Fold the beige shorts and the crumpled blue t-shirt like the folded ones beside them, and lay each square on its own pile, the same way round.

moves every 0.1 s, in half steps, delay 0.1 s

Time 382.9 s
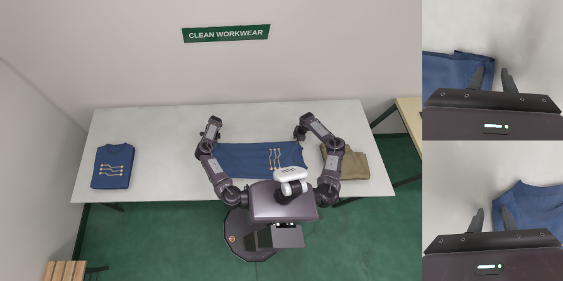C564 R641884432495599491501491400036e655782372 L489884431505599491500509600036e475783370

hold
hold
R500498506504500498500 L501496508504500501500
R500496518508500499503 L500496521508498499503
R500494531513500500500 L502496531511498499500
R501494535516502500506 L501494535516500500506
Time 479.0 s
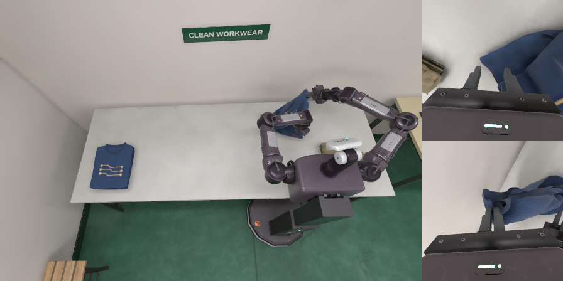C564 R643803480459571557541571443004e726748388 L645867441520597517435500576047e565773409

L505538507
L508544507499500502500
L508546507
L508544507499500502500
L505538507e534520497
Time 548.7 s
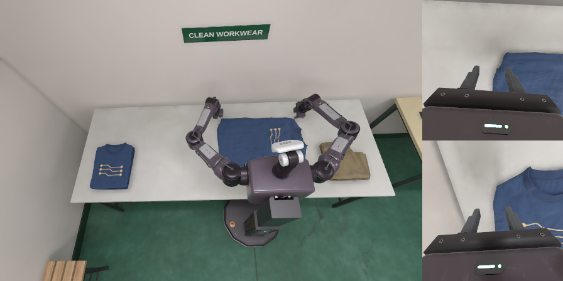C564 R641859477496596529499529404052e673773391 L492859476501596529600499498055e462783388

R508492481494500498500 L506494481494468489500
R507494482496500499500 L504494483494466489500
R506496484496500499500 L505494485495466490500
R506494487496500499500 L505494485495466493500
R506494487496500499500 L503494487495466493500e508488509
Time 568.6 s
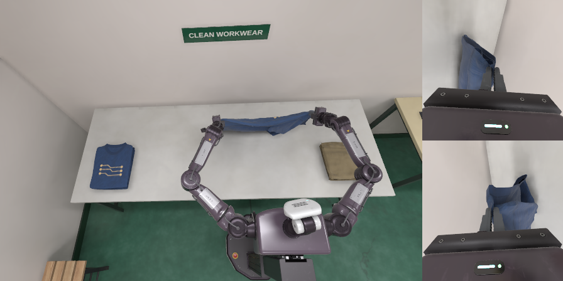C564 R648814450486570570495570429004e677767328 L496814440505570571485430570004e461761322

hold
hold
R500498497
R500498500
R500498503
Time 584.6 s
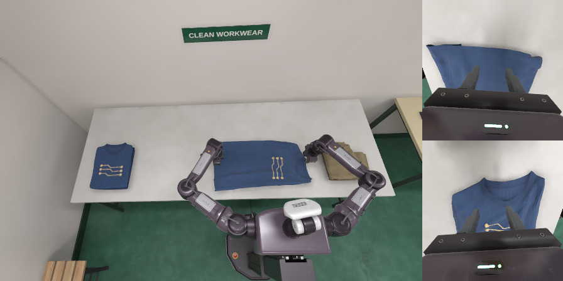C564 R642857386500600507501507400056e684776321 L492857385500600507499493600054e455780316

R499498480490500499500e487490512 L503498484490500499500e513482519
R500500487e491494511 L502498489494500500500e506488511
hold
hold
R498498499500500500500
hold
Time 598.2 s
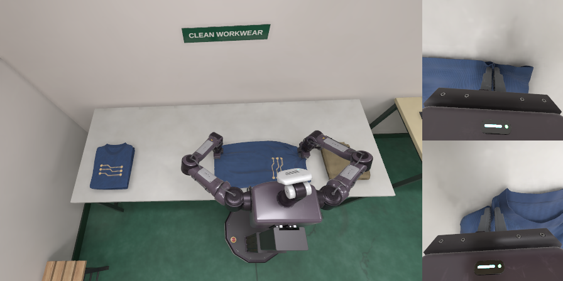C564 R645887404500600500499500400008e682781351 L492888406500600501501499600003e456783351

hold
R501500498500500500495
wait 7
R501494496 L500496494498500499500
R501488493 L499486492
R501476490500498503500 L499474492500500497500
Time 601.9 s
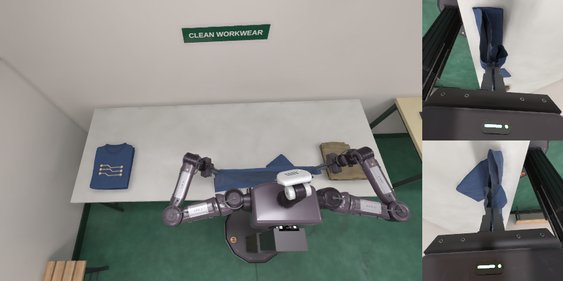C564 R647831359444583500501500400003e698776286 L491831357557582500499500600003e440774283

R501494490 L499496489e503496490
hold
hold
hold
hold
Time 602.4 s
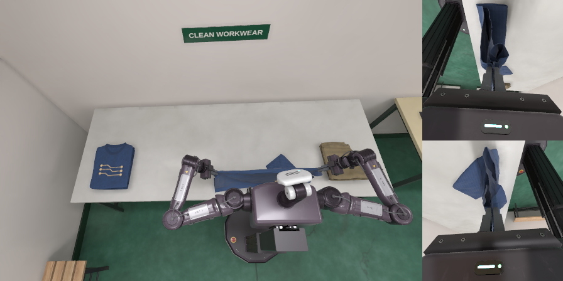C564 R647830357442581499502500400003e698774284 L491830354559581500499500600003e441773280

hold
hold
hold
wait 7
R501504496 L498504496
R501512493500500497500 L498510493500498503500
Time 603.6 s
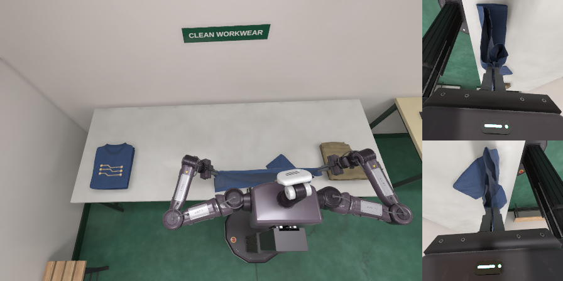C564 R647830357442581499502500400003e698774284 L491830354559581500499500600003e441773280

R501518490e498490493 L499516489e503488490
R499520489500500497500e498484493 L499520489500500503500e502480491
R501524490500500494500e498484496 L498524490500500506500e500482494
R501528493500500494500e500484500 L498528493501498508500e503484500
R500532500498500493500e502484513 L499532502499500507500
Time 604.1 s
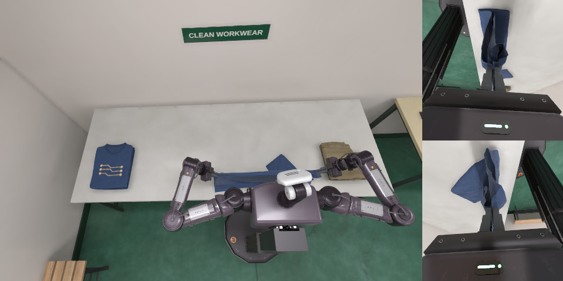C564 R647836355444583499502500400003e697772282 L491835352556583500499500600003e441770278

R500534506498500490500e505488522 L499534507498502509500
R500534516496500489500e508498536 L498534517497502510500
R499532526496498489500 L499532526497500510500
R500532531498498490500 L500532534497502510500
R501530535499498489500 L500530537498502511500
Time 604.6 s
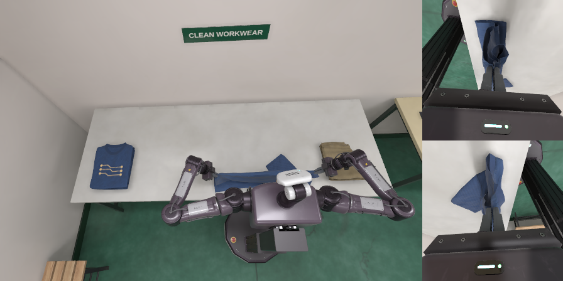C564 R647845358452588496503497400003e699770291 L491845356549587498499503600003e439770287

R501530538496500489500 L500528540498502511500
R500528540496500489500 L500528543497502510500
R499528541496498489500 L499528544495502512500
R500528540496498489500 L499528544495502512500
R500528537499500489500e494514556 L500530540497502510500
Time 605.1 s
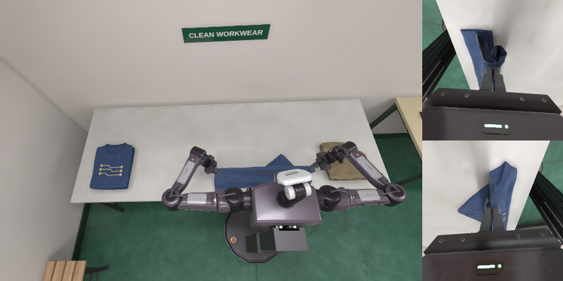C564 R647854370461592492503493400003e700775308 L491854368539592493501507600003e437775305

R501530533498500487500e491510556 L500530537498502511500
R501530530496498489500 L498528533498502511500
R501528530496498489500 L500530531498500511500
R498530530496500489500 L501530533495500512500
R498530530498500487500 L501530533495502512500e520508559
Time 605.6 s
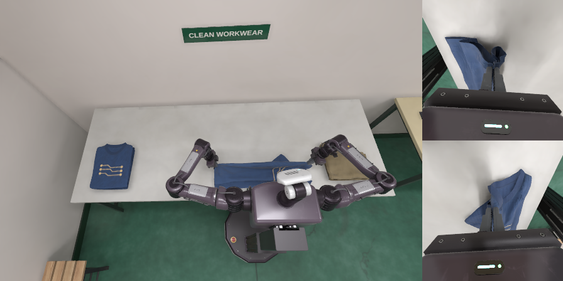C564 R647862380471595489504489401003e697779323 L491862379529595490502510599003e440780321

R501530530498500487500 L500528534498502511500e521502558
R501528530496500489500e476504556 L498526536498502511500e524504558
R500528531496500489500e473496559 L500528534495502512500e530502560
R500526534496500489500e470496556 L500528534497500510500e532498561
R500526531498500490500e470498553 L500526537498500509500e532496554
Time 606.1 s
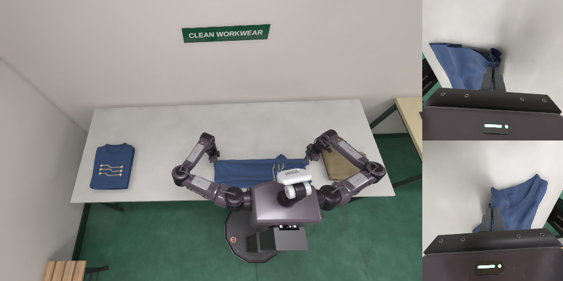C564 R647871389482597485502485401003e692781337 L491871389518597485503515599003e446781337

R500526531499500492500e470496548 L500526537499502507500e534496553
R500524531500500494500e468494546 L500524534499502507500e535494548
R500522531500500494500e467494545 L500522534499500507500e538492548
R501520530500500494500e466494542 L500520531500500506500e534494540
R499516526500500494500e470500535 L501516527500500506500e532504533
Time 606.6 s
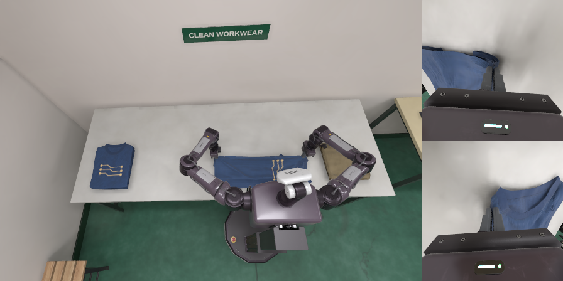C564 R647879398489598483501483401003e684780349 L491879400511598483502517599003e455779350

R499512520e474506528 L500512521e528506529
R500510516500500497500 L500512516500500503500
R501508511500500497500 L500508513500500503500
R501506508 L499506510500500503500
R500504503
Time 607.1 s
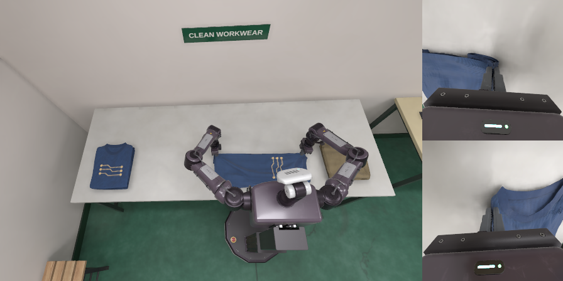C564 R647883405493598482500482402003e678780356 L491883406507598483502517599003e461780357

hold
R500498497
hold
hold
R500500500 L501502498
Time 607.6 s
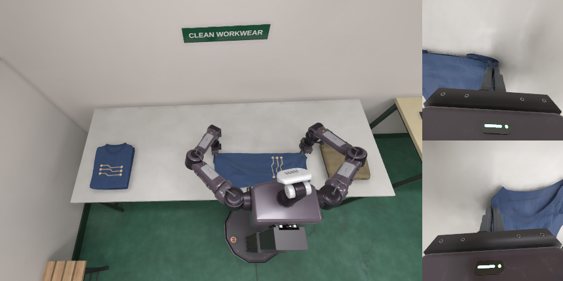C564 R647883405493598483500483402003e677781356 L491883407507598483502517599003e462780357

R500502500501500498510 L501504498497502500510
R498502499501500498506 L502504501497502500506
R500500500500500500516 L502500501500500500516
R500500503 L500498503
R499498504500500500517 L499498504500500500524
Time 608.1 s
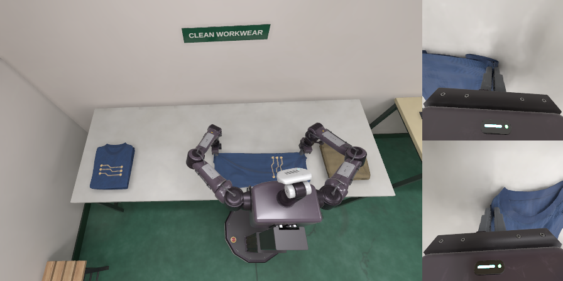C564 R647884406493598483500483401013e677781357 L491884408507598482502518598005e463781358

R499498504 L500498506
R499498507500500500521 L500500506500500500527
R499498507 L500498506
R500498506 L499498504
hold
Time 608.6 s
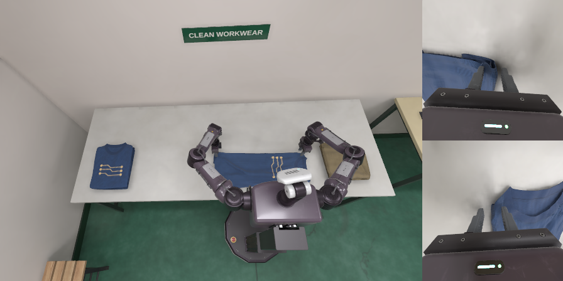C564 R647884408493598483500483402036e675781358 L491884410507598482502518598036e465781360

hold
hold
hold
L501498498
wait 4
R499498507 L499498507
R499498520 L500498518
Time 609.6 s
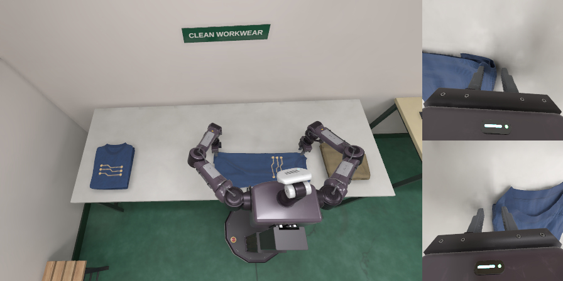C564 R647884409493598483500483402036e675781359 L491884411507598482502518598036e465781360

R500498531 L500498531502500501500
R500496537 L500496537
R500492531 L501492533
R500486521500500500506 L500484524501500498507
R501468511e482480511 L500466513
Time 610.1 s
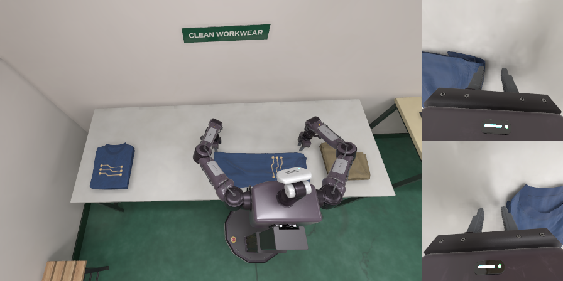C564 R647883418493598482500482402036e667782364 L491883420507598482502518598036e473782365

R499450504503500500510e493464508 L499450504502500501511e503468505
R499444502504500498500e503464500 L501446498503500503500e499458504
R501448498504500498505e505468494 L500448497506500502514e493460496
R498452496505500497500e512470495 L502452494506500502500
R495454493508500497503e516472487 L505454491507498504503
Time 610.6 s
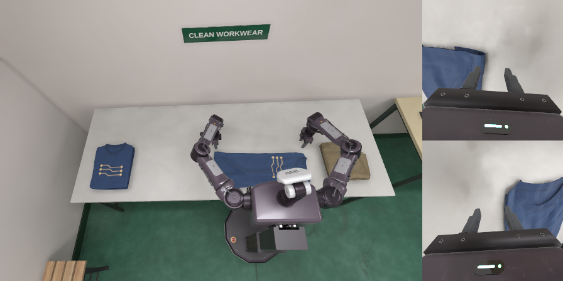C564 R647870420494599485500485401050e669773364 L491870421505599486502514599050e471773365

R491454492510500495500e519470484 L509454487510498503500
R489454488510500495504e512468486 L510454482510498503503
R486454483508500497500e513472485 L514454478510498503500e482472482
R484458481510498498500e514476483 L515458476510498503503
R486462483510498498500e512482486 L515462476507500504500e487476484
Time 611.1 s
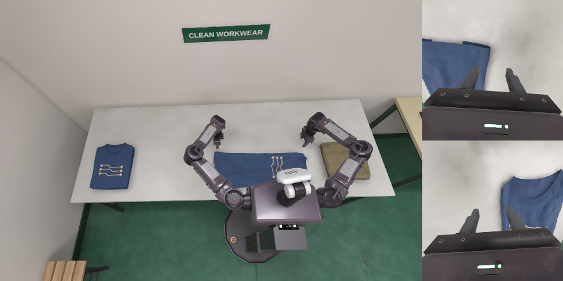C564 R643857417498600495500495400057e675765358 L494858417502600495500505600059e463765358

R487468481507500495503e506484490 L515468476506500502500e494476489
R489476485504500498500e502486494 L513476482506500502500e497478492
R494484489503500500500 L507484485
R495492493 L503490490
R497496497
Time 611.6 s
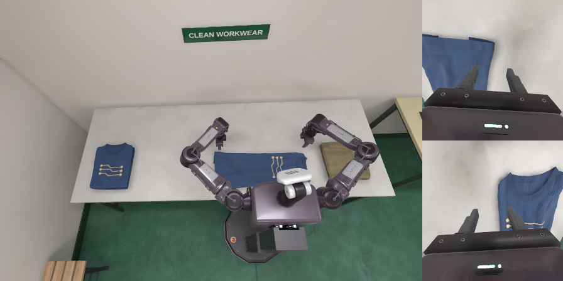C564 R641851414500600500500500400060e679760354 L497851413500600500500500600059e459760353

hold
hold
R485500493500504500500 L511500499500504500503
R469500487500510500505e488494511 L526500501500508500506
R449500480502516501500e481492516 L541500504501516498500
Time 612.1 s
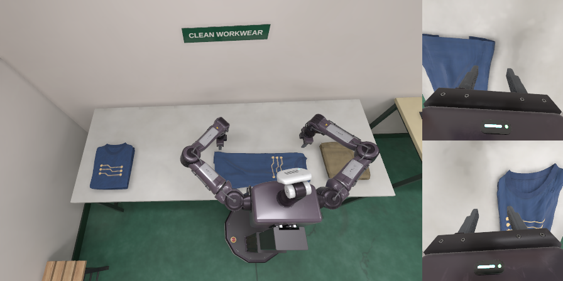C564 R638851413500600500498500400060e678760354 L499851413500600500502500600059e459759353

R433500474502522501509 L553502509500522497507
R424502472502524501500 L560502510500524497500
R418504472500524503513e465490528 L563502509500524497504
R417502471500526503500e462486528 L563502509498526499500
R420500471502526501503e461498530 L563502509498526499504
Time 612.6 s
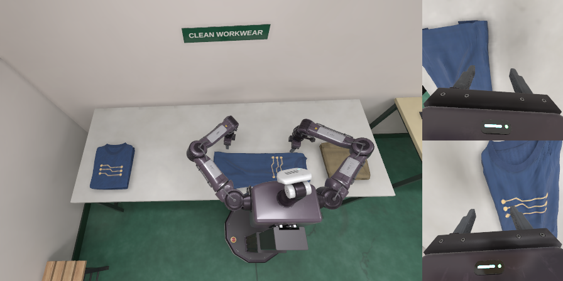C564 R618852406499600501477501403073e673758359 L514852416502600499523500597072e467759360

R420502471500526503500e461506530 L564502508500526497500
R418502469500526503504 L566502509500526497503
R418502469500526503500 L566502509500526497500
R420502471500526503504 L563502509501524498504
R421502472500524503500e444502528 L559502508501524498500
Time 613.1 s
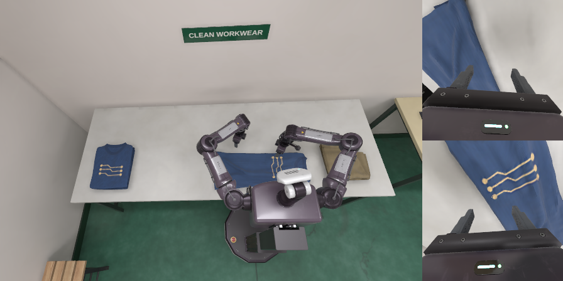C564 R596853399497600502453501412084e662759366 L532853419503600498547501588083e480759368

R427502474502522501500e439486524 L554500507500522497500
R443500480502518501500e450490518 L543500505500518497500
R462500486500512503500e470498511 L530500502500512500500
R484500491e488504505 L514500499500506500500
R498500496500502500500
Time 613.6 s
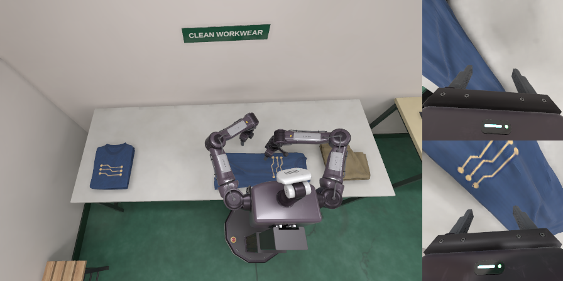C564 R580853394496600503439500421084e649758372 L544853421504600497561500579083e492760373

hold
L500498497
hold
B499504495
B497511485
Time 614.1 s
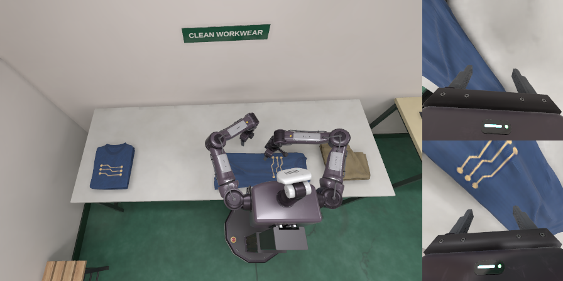C564 R580853393496600503439500421084e649758372 L545853421504600497561500579083e492760373

B494519474
R495496496 B492526465
B490533456
B489539447
B488544440
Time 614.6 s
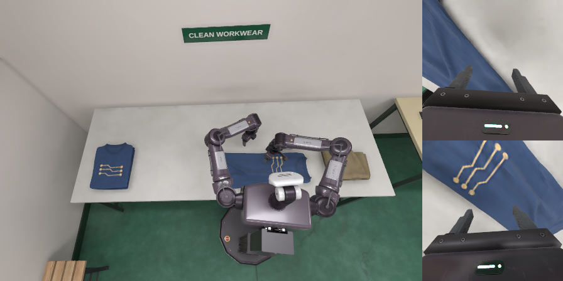C564 R580853387497600504429500430084e646758360 L549853419504600496571500570083e490759378

B487548434
B486552429
B486555426
B486556424
B486557423
